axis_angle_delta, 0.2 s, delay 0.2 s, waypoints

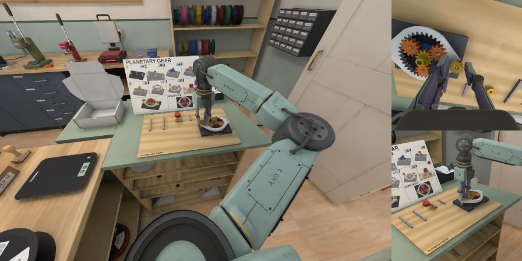R 706 -177 74, 0 0 -100, -12 99 0, 30. Camera 235 -20 490, 69 -18 -70, -25 -97 0

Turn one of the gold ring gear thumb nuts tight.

position: 0.0 0.0 0.0; rotation: 0.00 0.00 1.00 51.6
